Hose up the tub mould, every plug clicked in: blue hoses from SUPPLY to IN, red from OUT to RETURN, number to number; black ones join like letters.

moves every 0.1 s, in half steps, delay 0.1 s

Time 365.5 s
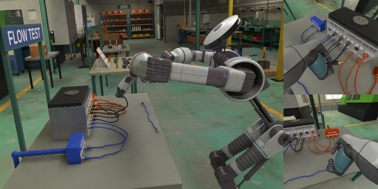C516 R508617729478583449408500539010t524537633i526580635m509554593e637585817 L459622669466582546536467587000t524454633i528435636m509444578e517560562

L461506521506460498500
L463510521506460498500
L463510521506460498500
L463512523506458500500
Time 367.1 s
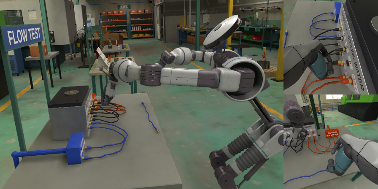C516 R508617729478583449408500539010t524537633i526580635m509554593e637585817 L429636677446581525476457587000t524454633i528435636m509444578e511573595

hold
hold
L494500502501500502500
L488502502499502504500
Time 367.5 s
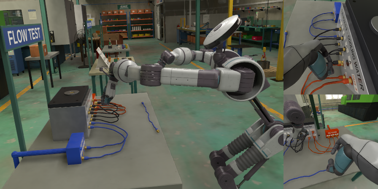C516 R508617729478583449408500539010t524537633i526580635m509554593e637585817 L428636678446580525476457587000t524454633i528435636m509444578e511573595

L482504502499504504500
L477504501499506503500
L480504503
L485502501
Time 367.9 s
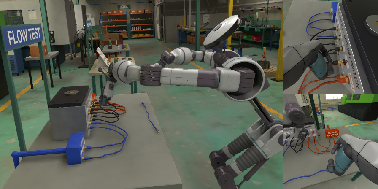C516 R508617729478583449408500539010t524537633i526580635m509554593e637585817 L425637678445579526480457588000t524454633i528435636m509444578e511574596

L489500499501500502500
hold
L496500499
hold
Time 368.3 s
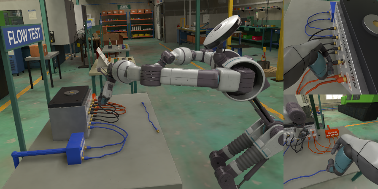C516 R508617729478583449408500539010t524537633i526580635m509554593e637585817 L423637678445579527480456588000t524454633i528435636m509444578e511574597

hold
hold
hold
L493500498
L491500499
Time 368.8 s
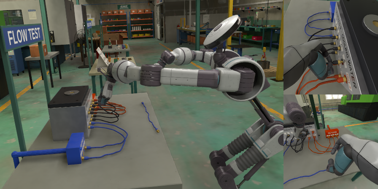C516 R508617729478583449408500539010t524537633i526580635m509554593e637585817 L423637678445579527480456588000t524454633i528435636m509444578e511574597

L485500499
L483500499
L478500497
L475500496
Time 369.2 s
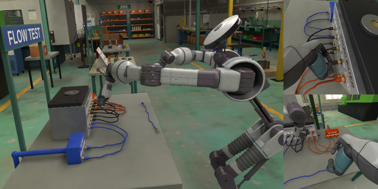C516 R508617729478583449408500539010t524537633i526580635m509554593e637585817 L421637678445579527480456588000t524454633i528435636m509444578e511575598

L475502496
L477500495
L477502495
hold
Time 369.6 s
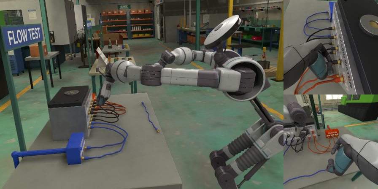C516 R509617729478583449408499539010t524537633i526580635m509554593e637585817 L421637678445579527480456588000t524453633i528434636m509444578e511575599

Li504517490
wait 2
L484502497
L492502496
L499502498
L506502498
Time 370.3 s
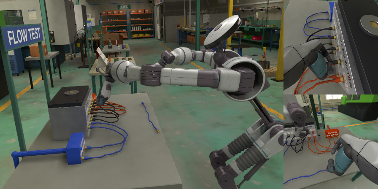C516 R508617729478583449408500539010t524537633i526580635m509554593e637585817 L421637678444579527480456588000t524454633i528434636m509444578e511575598

L506500498
L504500499
Lt502486492i503515490
Lt503484491i504517489
hold
Lt502484491
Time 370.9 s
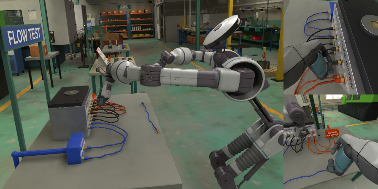C516 R508617729478583449408500539010t524537633i526580635m509554593e637585817 L421637678445579527480456588000t524454634i528435636m509444578e511574598

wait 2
Lt502486492i503514491m500500501
L501500502t501495495i501503495m500501506
Lt500505498i499490498m500502512
L503500501t500509500i498486499m500500510
L508492497t500510501i498485501
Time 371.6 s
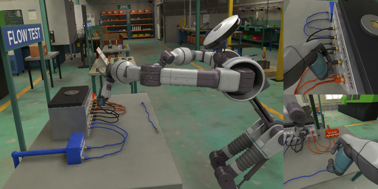C516 R508617729478583449408500539010t524537633i526580635m509554593e637585817 L421637678445579527480457588001t524458632i527427634m509446589e511575598

L512484492t500506501i498489501m500500503
L524474484498504501500i499493500m500501503e502474468
L540466474496510499500
L557458462494518500500t500499500i500501500
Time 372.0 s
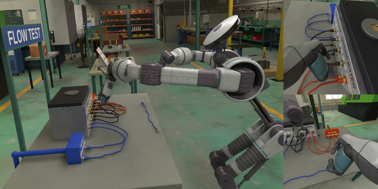C516 R508617729478583449408500539010t524537633i526580635m509554593e637585817 L426633675445579527483458589013t524464633i525416635m509446592e511570592

L569454454494524500500i500504500
L576460443492532501500
L579464434489538499500i500503500
L576474424487540500500
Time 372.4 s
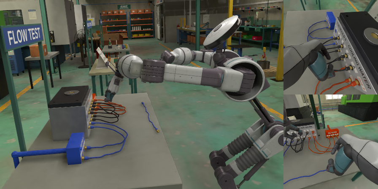C516 R508617729478583449408500539010t524537633i526580635m509554593e637585817 L441624665450580533502463593010t524463633i526420635m509446593e514563571

L570480420488540502500
L566488413488540502500
L562490408488540502500e552482371
L558494403491540503500e561484372
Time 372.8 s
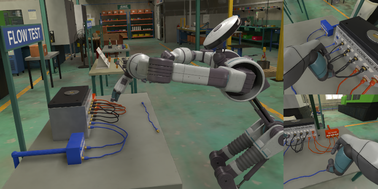C516 R508617729478583449408500539010t524537633i526580635m509554593e637585817 L454621648458582539529471591009t524462633i526421635m509446593e522559546

L558494403491540505500e568494374
L559498405491540505500e576504374
L559494405491538505500
L557494405492538507500
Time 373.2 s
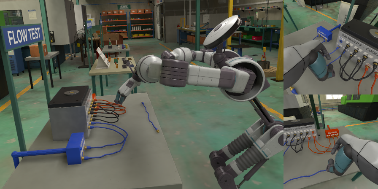C516 R508617729478583449408500539010t524537633i526580635m509554593e637585817 L466620629466583544554479582009t524462633i526421635m509446593e537558521

L557494405492540509500
L559496405494540508500
L559496405494540508500e630534385
L559494405495540510500e643540391
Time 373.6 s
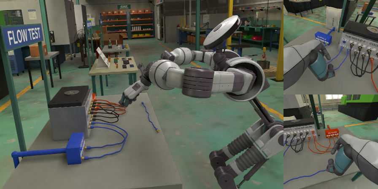C516 R508617729478583449408500539010t524537633i526580635m509554593e637585817 L478619610473584548575487565009t524462633i526421635m509446593e560565496

L558494407495540510500e649550402
L558494407497540509500e658558412
L556496408499538509500
L552496415499534511500
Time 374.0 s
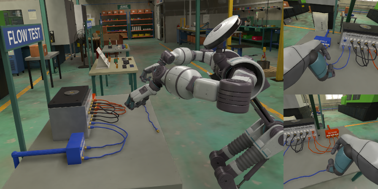C516 R508617729478583449408500539010t524537633i526580635m509554593e637585817 L490618591481584551590495542009t524462633i526421635m509446593e590575479

L544496429499530509500
L531496448500524506500
L518498465501516504500
L509500482
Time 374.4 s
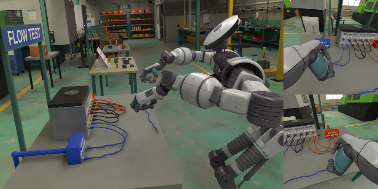C516 R508617729478583449408500539010t524537633i526580635m509554593e637585817 L497617579485583554596500527009t524462633i526421635m509446593e611584473

L503500495500502500500
hold
hold
hold
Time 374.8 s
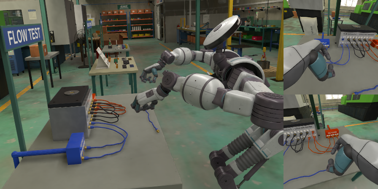C516 R508617729478583449408500539010t524537633i526580635m509554593e637585817 L497617579485583554597500526009t524462633i526421635m509446593e612585473

B499503499
B498507498
B497512497
B497516497
B496520496
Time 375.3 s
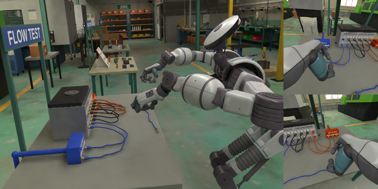C516 R509617727478583449408500540010t524537633i526580635m509554593e639585813 L497617577486583554597500525009t524462633i526421635m509446593e611585469

B495523495
B494526494
B494529493
B493532492
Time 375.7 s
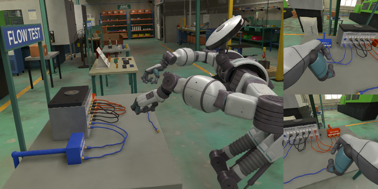C516 R511617719477583449409500541010t524537633i526580635m509554593e643585803 L498617569486583554597500524009t524462633i526421635m509446593e610585459

B492535492
B492537491
B492539491
B492540490
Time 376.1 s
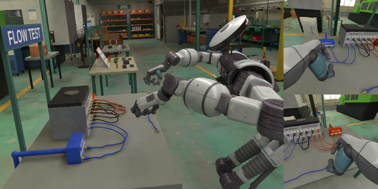C516 R515617708476583450410500543010t524537633i526580635m509554593e649585788 L498617559488583554598500522009t524462633i526421635m509446593e607585446

B491541491
B491542490
B491542490
B491542490
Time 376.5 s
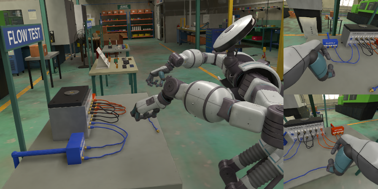C516 R519617695474583451411500546010t524537633i526580635m509554593e655585772 L498617546489583555598500519009t524462633i526421635m509446593e604585430

B491541491
B491541491
B491540491
B491538491
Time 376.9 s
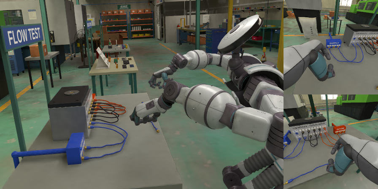C516 R523617682473583451412500548010t524537633i526580635m509554593e661585755 L498617533491583555599500516009t524462633i526421635m509446593e601585415

B492536491
B493533492
B494531493
B494527494
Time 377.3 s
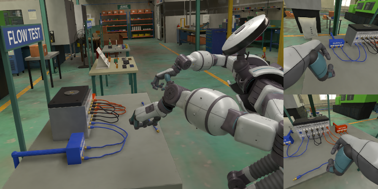C516 R526617671472583452413500550010t524537633i526580635m509554593e665585741 L498617523492583555599500514009t524462633i526421635m509446593e598585403

B495524494
B495521495
B496518496
B497514497
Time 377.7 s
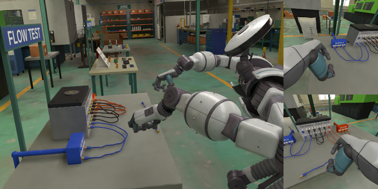C516 R528617663471583453414500551010t524537633i526580635m509554593e668585732 L497617516493583555599500512009t524462633i526421635m509446593e596585395

B498509498
B499505499
hold
hold
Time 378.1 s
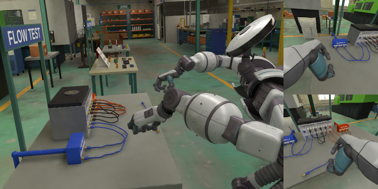C516 R528617660471583453415500552010t524537633i526580635m509554593e669585729 L497617513493583556599500512009t524462633i526421635m509446593e595585392

hold
hold
hold
R500506494500496500500 L499500490
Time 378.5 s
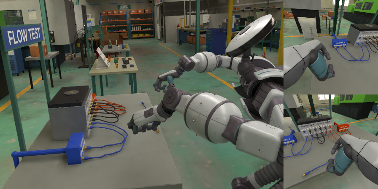C516 R528617661471583453415500552010t524537633i526580635m509554593e669585729 L497617513493583555599500512009t524462633i526421635m509446593e595585392

R497512486500490500500 L499498479500498500500
R496524474500482500500 L499496460500496500500
R492532463500474500500 L499494446500494500500
R491542453500468500500 L498494429500494500500
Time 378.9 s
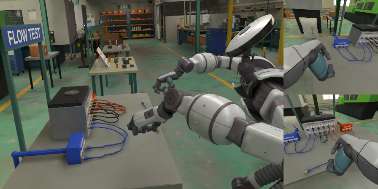C516 R528621656477583450409500542010t524537633i526580635m509554593e666585730 L497616506492583555599500514009t524462633i526421635m509446593e601587391

R488548445500462500500 L497494421500492500500
R489552441498460501500 L495494422500492500500
R489552441498460501500 L497496434499494498500
R487552443500460500500 L499496452499496498500e532518496
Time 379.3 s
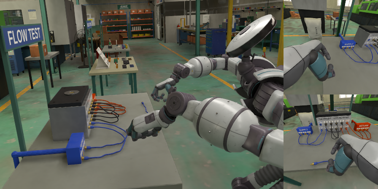C516 R526631644491583445401500516010t524537633i526580635m509554593e657586730 L496615491489583555598500519009t524462633i526421635m509446593e612591388

R487552441500460500500 L498498469500496500500e520514497
R487552441499460498500e430502498 L497498486e511510496
R487552443497462499500e427504495 L499500496
R485554448500468500500e428506492
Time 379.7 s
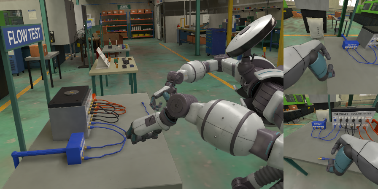C516 R524641632507583445401500489010t524537633i526580635m509554593e643586730 L496614487488583555598500521009t524462633i526421635m509446593e615593388

R481556456500474500500e432516491
R480550466500484500500e442516490
R482542477500490500500e458514493
R487528485e473504496
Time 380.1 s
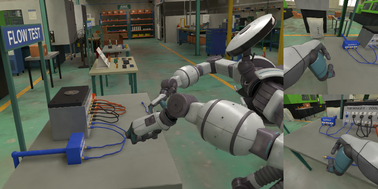C516 R521652625514583446403500475010t524537633i526580635m509554593e631589728 L495615487488583554598500521009t524462633i526421635m509446593e615593388

R491516492
R496506499
hold
hold
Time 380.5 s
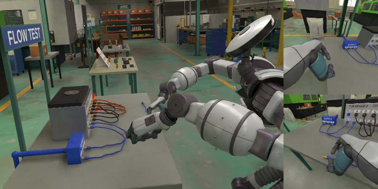C516 R520654624514583446403500475010t524537633i526580635m509554593e629590728 L496614487488583555598500521009t524462633i526421635m509446593e615593388

hold
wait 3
R498508501
R494518502
R491532503498498501500
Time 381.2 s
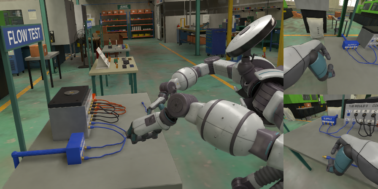C516 R520655624514583446403500475010t524537633i526580635m509554593e628590728 L496614487488583555598500521009t524462633i526421635m509446593e615593388

R486540503
R485540499
R486530496
R491520497
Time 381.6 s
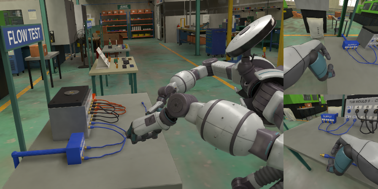C516 R517663624514583446403500474010t524537633i526580635m509554593e625593727 L495614487488583554598500521009t524462633i526421635m509446593e615593388

R495512497
R497506499
hold
hold
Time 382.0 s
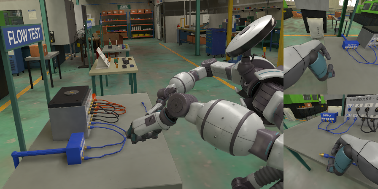C516 R516664624514583446403500474010t524537633i526580635m509554593e624594727 L496614487488583555598500521009t524462633i526421635m509446593e615593388

hold
R500502500t500501500i500497500
R500504500t500503500i500495500
hold
Rt500503500i501495500
Rt500503500i501495500
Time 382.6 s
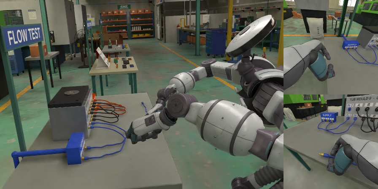C516 R516665624514583446403500474005t524540633i527574635m509554593e624594727 L496614487488583555598500521009t524462633i526421635m509446593e615593388

Rt500503500i501495500
Rt500503500i500495500
Rt500504500i500495500
Rt500504500i500495500
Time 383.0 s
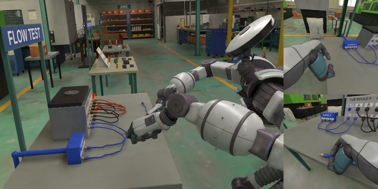C516 R516665624514583446403500474000t524543633i527568636m509554593e624594727 L496614487488583555598500521009t524462633i526421635m509446593e615593388

Rt500504500i501495500
Rt500505500i501495499
Rt501504498i501496498
Rt501510495i502490494m500500497
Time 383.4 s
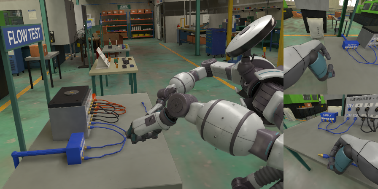C516 R516665624514583446403500474000t524544635i528567637m509554593e624594727 L496614487488583555598500521009t524462633i526421635m509446593e615593388

Rt502516491i503485490m500499496
Rt502517491i503484490
Rm500500496
Rm500500496
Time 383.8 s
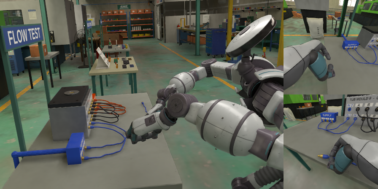C516 R516665624514583446403500474000t525546634i528565636m509554588e624594727 L496614487488583555598500521009t524462633i526421635m509446593e615593388

R500498500m500500496
R500490500m500500496
R500480500m500500496
R500466500m500500496
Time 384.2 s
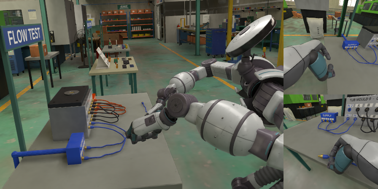C516 R516663624514583446403500474000t525546634i528565636m509554583e624593727 L496614487488583555598500521009t524462633i526421635m509446593e615593388

R499454498t502517491e505478503
R499448498m500501498
R499450498m500501498
R500466500m500502498
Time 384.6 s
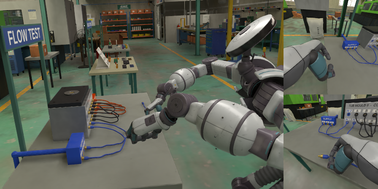C516 R516654623514583446403500474000t525546634i528565636m509555580e625590727 L496614487488583555598500521009t524462633i526421635m509446593e615593388

R500476500 L500500500
hold
hold
hold
